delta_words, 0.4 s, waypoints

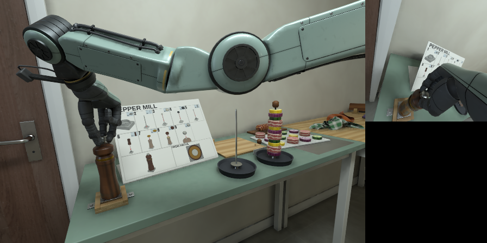R -235 126 484, -1 100 1, 19 -1 98, 13, tips 19 38 148, 32 71 150, 8 69 149, -14 52 67. Base. Camera 325, -1 19 98, 100 6 0

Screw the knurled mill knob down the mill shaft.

R down 4 tipaway 0 close 13t504531488i495481493m499486494r500500500 B500500500
